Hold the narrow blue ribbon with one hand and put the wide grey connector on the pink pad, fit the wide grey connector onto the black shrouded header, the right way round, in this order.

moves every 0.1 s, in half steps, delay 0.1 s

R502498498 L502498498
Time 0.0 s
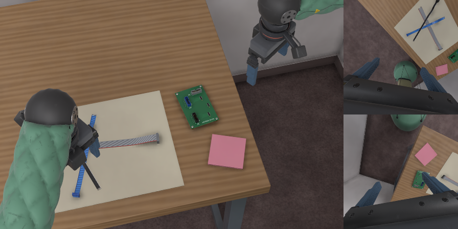C556 R548772463500600500431500427110e666736501 L441753384500600500569500573110e434717260

R498500498500504500500 L502500502500502500500
R490502495500510500494 L501506508500504500493
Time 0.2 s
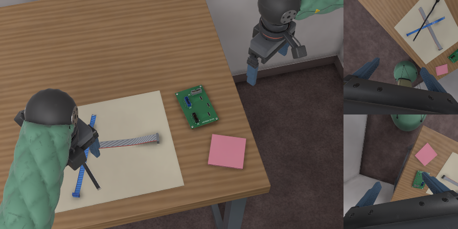C556 R548772463500600500431500428110e666736501 L441753384500600500569500573110e434717260

R479508492500520500500 L498514518500508500500
R469514489500530500494 L497524530500512500493
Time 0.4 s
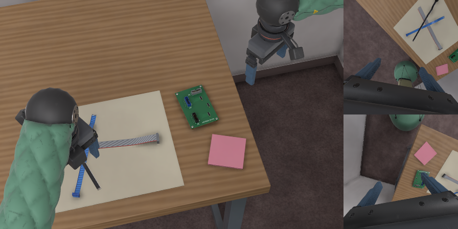C556 R546772463500600500428500431104e665735502 L441754386500600500570500571103e433718260

R459522486500540500500 L498534540500516500500
R449526483502550500495e439490506 L497542548502520500492
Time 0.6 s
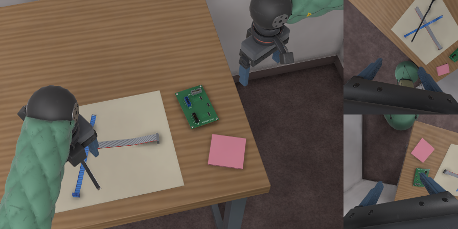C556 R542774462500600500420500440098e662735502 L440758389500600500574500568096e433718263

R445528483502554502500e435488504 L495542552502522500500
R444528480500556502494e434488502 L497544554500522500493
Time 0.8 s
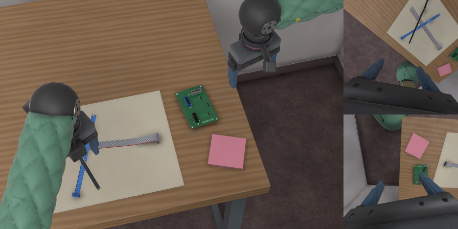C556 R537778460501600500410501457093e656734503 L440762395500600500579500562088e431720268

R444530478500556502500 L499544554500524500500
R446528481500556500494 L497544554502524500492e492516564
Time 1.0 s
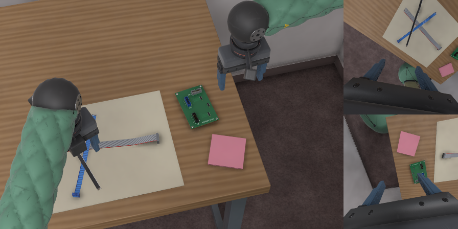C556 R530781458500600500403500477087e650732503 L439767401500600499584500555081e430721274

R446528481500556500500 L497544554502522502500
R444530480500556502494 L497544556502522502493
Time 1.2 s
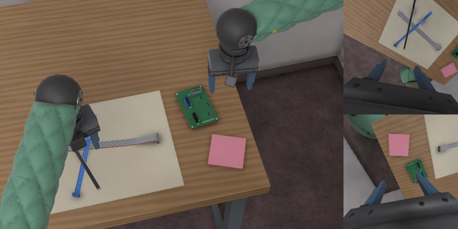C556 R524785456501600500400501497081e643731503 L439772407500600500588500547073e430722279

R443530482500556502500e430494495 L497546554500522500500
R443528482500556502494e430494493 L495544554500522500493
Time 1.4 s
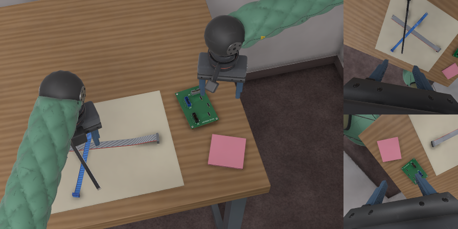C556 R518788455500600500401500517075e637731502 L438777413500600500592500540066e429724285

R444526480502556500500 L497546554502522500500
R446530481500556500494 L497544554502524500492
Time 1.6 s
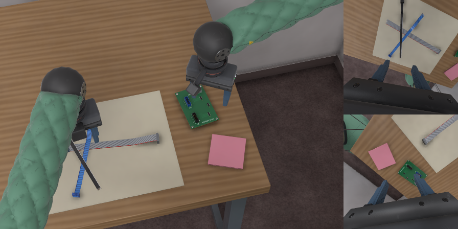C556 R512791453500600500407500537069e630729502 L437782419500600500595500533059e429726291

R444528480500556502500 L497544554500524500500
R444530480500556502494 L499544556500522502493e501526570
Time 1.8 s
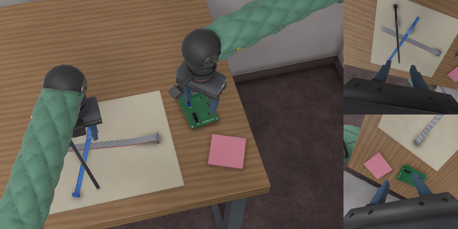C556 R506795451501600500417501555063e623729501 L437787424500600500597500524051e428728296

R445530483502556500500 L497544556502522502500e503524571
R445528483502556500494 L497544554502522500492e504528567
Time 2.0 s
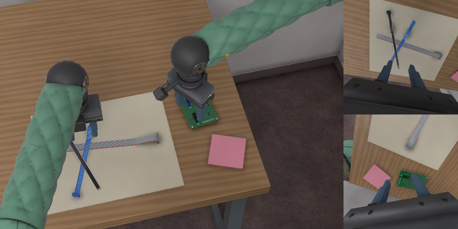C556 R500798449501600500429501571057e617729500 L437793431500600499599500516044e428731303

R444526480500556502500 L497546554502522500500
R444528480500556502495e433508483 L497544554500522500495
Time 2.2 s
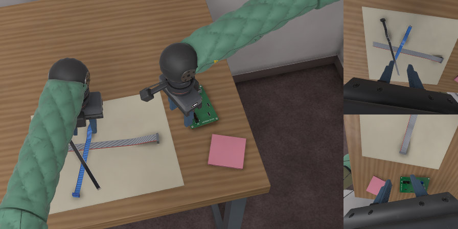C556 R494801448501600500445500584051e610728498 L436798436500600500600500508036e429733309

R446530481500554502500e433506481 L499544554500522500500
R451530485500548502500 L497544548502520502497
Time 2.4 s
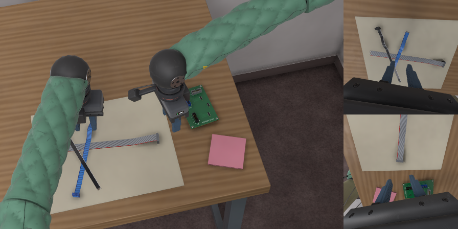C556 R488805446500600500464500593046e603728496 L435803442501600499600499500031e429735315

R461530488500538500500 L498540538502516502500
R473526489502528500500 L499534526502512500500
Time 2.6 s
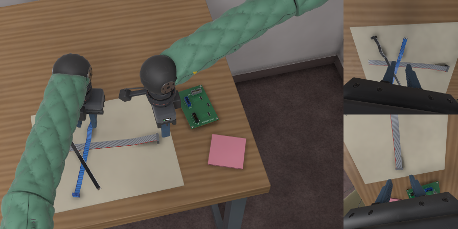C556 R483808444500600500480500598046e598728495 L435808447500600500600500493028e430738320

R485520492502518502500 L501524514500506500500
R496512496500508502497 L499514506
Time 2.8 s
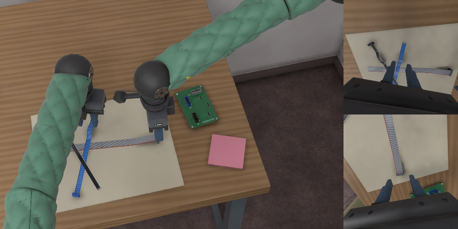C556 R480811443501600500489500599046e594729493 L435811450501600500599499489028e430741323

R502506498500502500497 L502506502
hold
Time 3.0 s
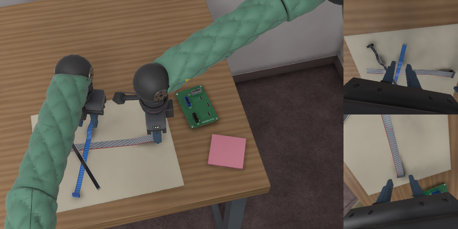C556 R480813443500600500491500600043e593730493 L434813450500600500599500489028e430742324

hold
hold
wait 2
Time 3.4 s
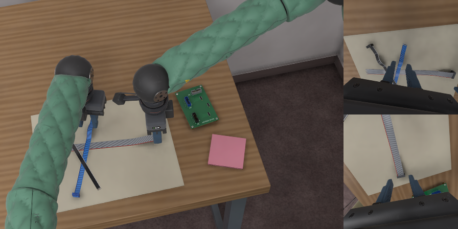C556 R480813443500600500491500600043e592730493 L434813450500600500599500489028e430742324

hold
R502496500 L504494498
R504494500
L504494498
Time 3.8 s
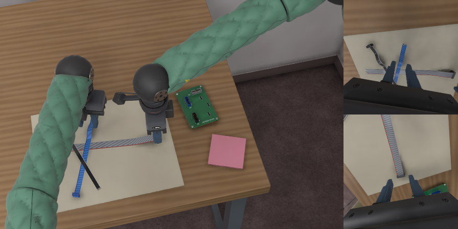C556 R480813443500600500491500600043e592730493 L435813450500600500599500489028e430742324

R502496498
hold
hold
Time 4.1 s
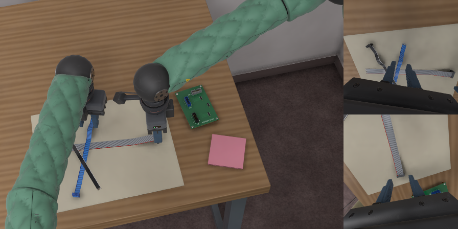C556 R480813443500600500491500600043e593730493 L435813450500600500599500489028e430742324

R502504498500500502497 L502502500500502500497
R502514498500498502496 L502508500502502500496
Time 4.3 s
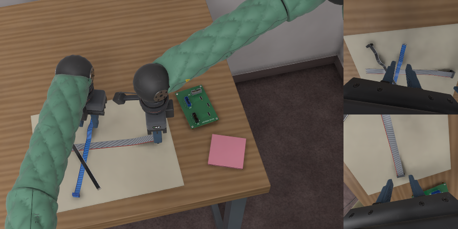C556 R480813443500600500491500600043e593730493 L435813450500600500599500489028e430742324

R502526500 L502518500e502514518
R500530500 L500524500500500500497e502518518
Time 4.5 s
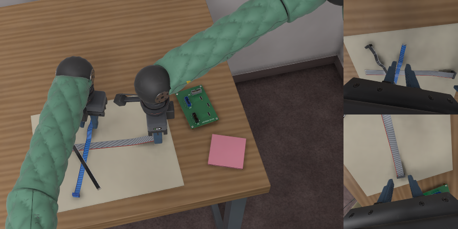C556 R480815443500600500490500599039e593731494 L435814450500600501599500488024e430743324

R500524498 L500526500
R500516498 L502526500
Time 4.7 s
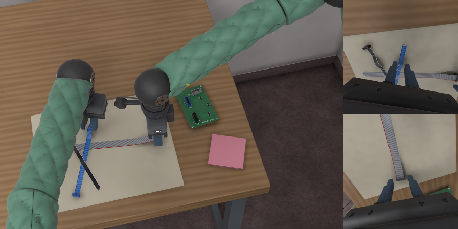C556 R480818443500600500490500599039e592733494 L435817450500600500599500488021e430743324

L502516500
L502508498
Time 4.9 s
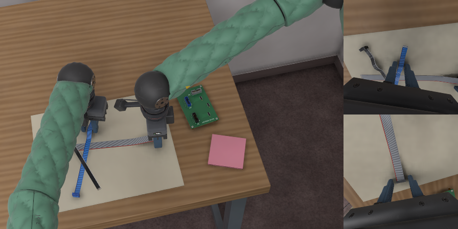C556 R480820443500600500490500599039e592734494 L435820451500600500599500488021e430745325

hold
hold
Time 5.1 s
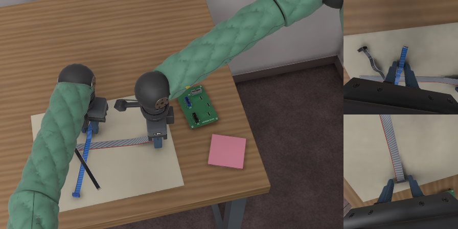C556 R480820443500600500490500599039e592734494 L435821450500600500599500488021e430746325

L502496500500500500497
L502498500500500500496
hold
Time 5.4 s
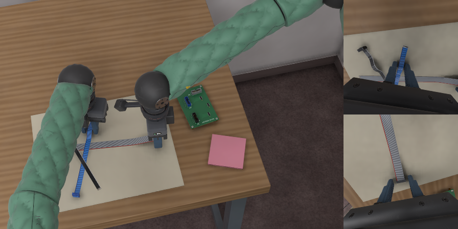C556 R480820443500600500490500599039e592734494 L435821450500600500599500488021e430746325

L502496498500500500497
hold
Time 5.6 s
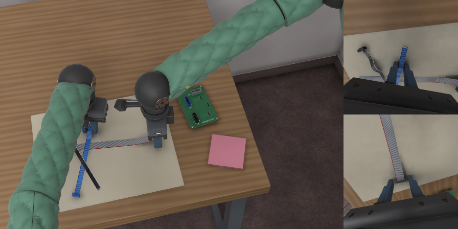C556 R480820443500600500490500599039e592734494 L435821451500600500599500488017e430746325

L502496498500500502497
hold
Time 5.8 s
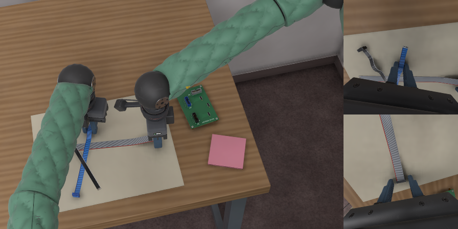C556 R480820443500600500490500599039e592734494 L435821450500600500599500488014e430746325

hold
L502496500500500500496
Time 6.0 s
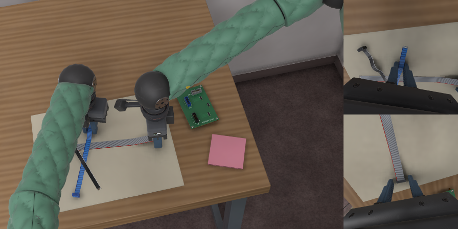C556 R480820443500600500490500599039e592734494 L435821450500600500599500488014e430746325

L502496500500500500509
hold
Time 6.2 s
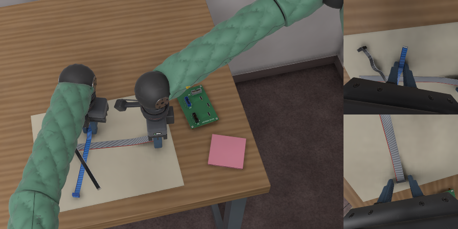C556 R480820443500600500490500599039e592734494 L435821450500600500599500488014e430746325

hold
hold
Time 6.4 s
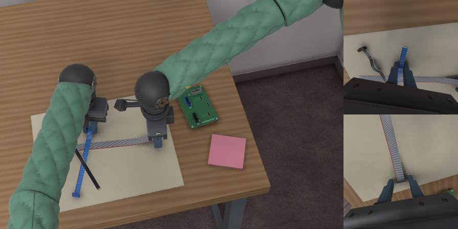C556 R480820443500600500490500599039e592734494 L435821450500600500599500488014e430746325

hold
R502498498500502500461
hold
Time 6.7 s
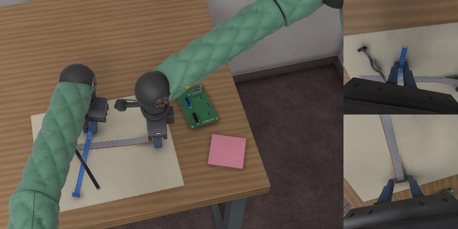C556 R480820443500600500490500599039e592734494 L435821450500600500599500488014e430746325

R506492499
R512488497
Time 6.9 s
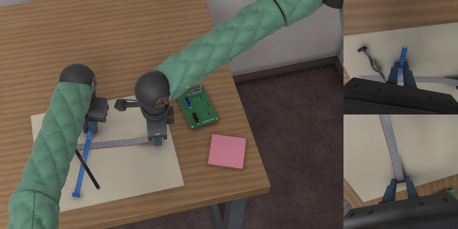C556 R480820443500600500491500600024e592734494 L435821450500600500599500488014e430746325

R522478496500504500500
R533472493500506500500
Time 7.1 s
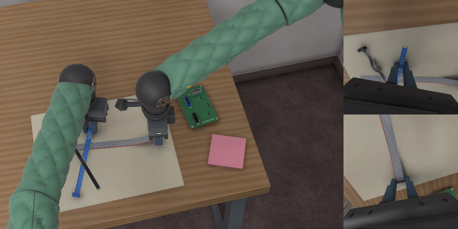C556 R481819443500600500491500600024e593733494 L435821451500600500599500488014e430746325

R549470489500508500500e529488507
R564474486498508500500e539488510
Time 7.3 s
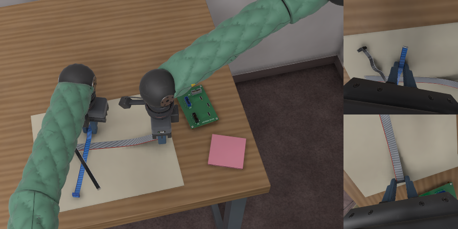C556 R484817442500600500493500600024e595732495 L435821451500600500599500488014e430746325

R574480483498508500500
R584488482500508498500
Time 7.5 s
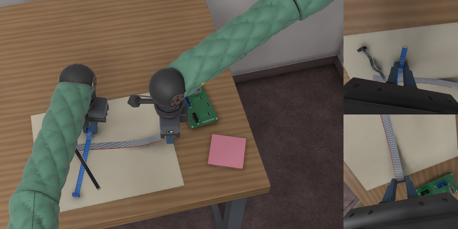C556 R490814441499600500496500600024e600729496 L435821450500600500599500488014e430746325

R586494480500508498500
R588496480500508500500
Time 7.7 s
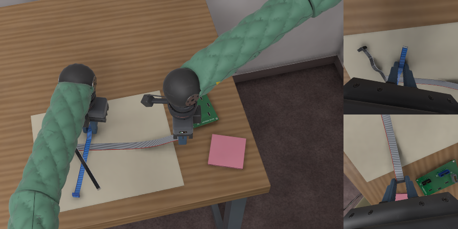C556 R498813439500600500499500600024e607728497 L435821450500600500599500488014e430746325

R586502480500506500500e557504514
R582506482500506498500e551504511
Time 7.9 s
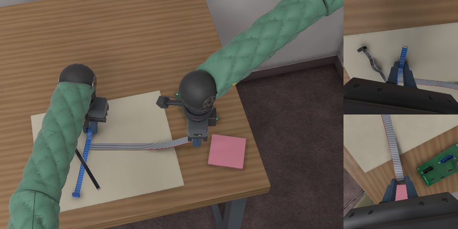C556 R507813437499600500502500600024e614728499 L435821451500600500599500488014e430746325

R570508485498504498500e539508508
R554510487498504498500 L500498498
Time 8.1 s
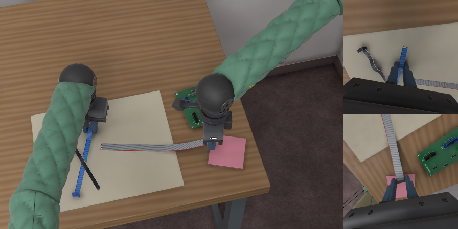C556 R516814435499600500504500600024e620727500 L435821451500600500599500488014e430746325

R537510490
R523508492
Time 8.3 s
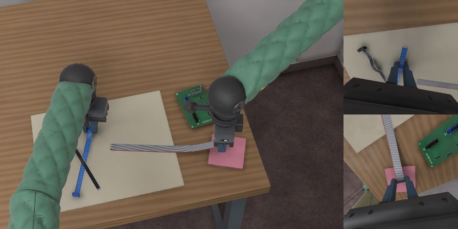C556 R522815434500600499505501600024e624728501 L435821451500600500599500488014e430746325

R511502495
hold
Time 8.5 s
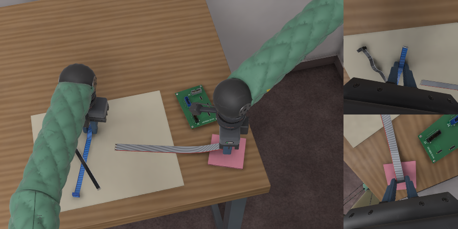C556 R525816433500600499506501600024e626728501 L435821451500600500599500488014e430746325

hold
hold
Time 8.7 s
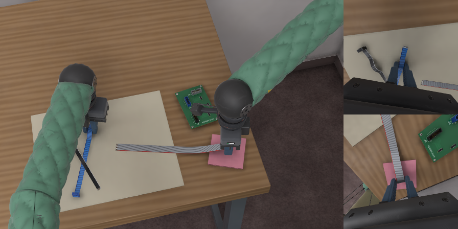C556 R525816433500600499506501600024e626728501 L435821451500600500599500488014e430746325

hold
hold
R498498498
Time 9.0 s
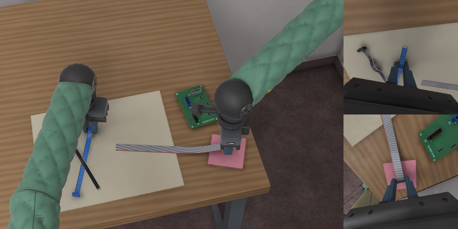C556 R525816433500600499506501600024e626728501 L435821451500600500599500488014e430746325

hold
hold
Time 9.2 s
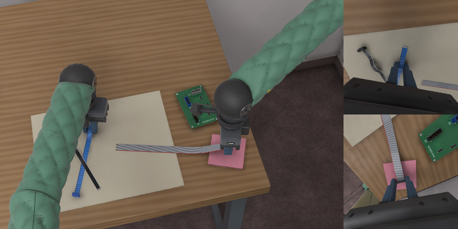C556 R525816433500600499506501600024e626728501 L435821451500600500599500488014e430746325

hold
R500500498502500502500
R500504498
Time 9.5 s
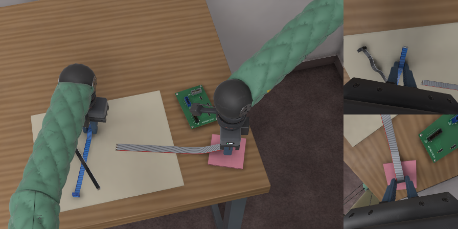C556 R525816433500600499506501600024e626729501 L435821451500600500599500488014e430746325

R500508496
R500510496
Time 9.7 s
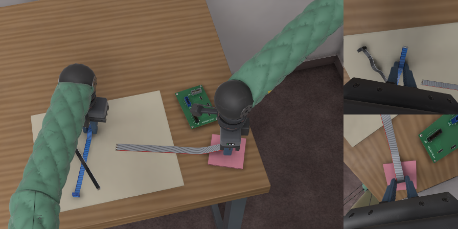C556 R525817433499600500506500600024e626729501 L435821451500600500599500488014e430746325

R500508498
R500504498500500500520
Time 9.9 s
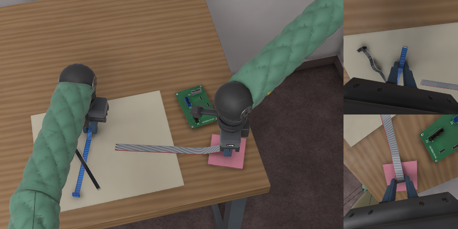C556 R525818433499600500506500600024e625729501 L435821451500600500599500488014e430746325

hold
R502498498
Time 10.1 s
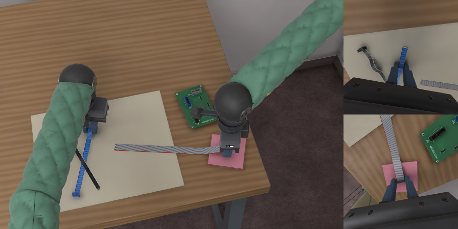C556 R525819433500600500506500600024e625730502 L435821451500600500599500488014e430746325

hold
hold
